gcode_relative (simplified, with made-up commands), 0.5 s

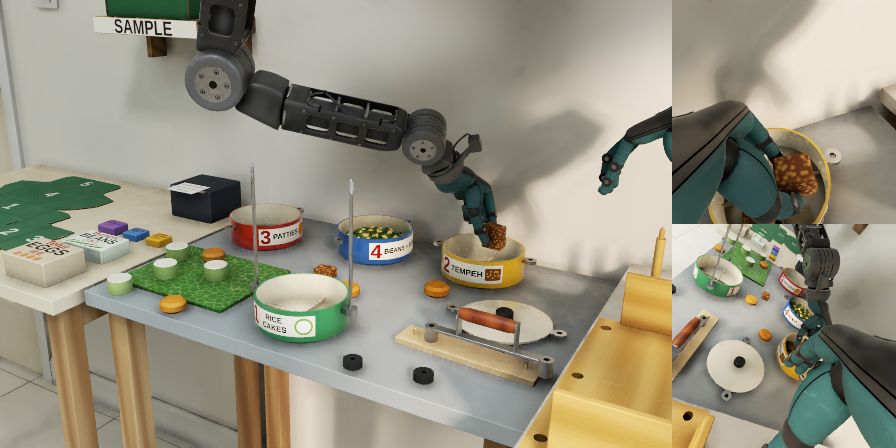R 299 -259 1002, 0 0 -100, -1 100 0, 96, tips 15 -12 123, 21 106 124, 4 106 125, -13 107 122. L 369 31 850, -1 -42 -91, -97 -21 11, 13, tips 15 -27 124, 15 -65 126, 7 -44 69, -10 -41 61. Base. Camera -697 -626 1294, 68 66 -33, 70 -72 0

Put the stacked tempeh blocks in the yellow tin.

T2 G91 G1 X0.8 Y0.1 Z-48.7 A0.0 B0.0 C0.0 S0.0
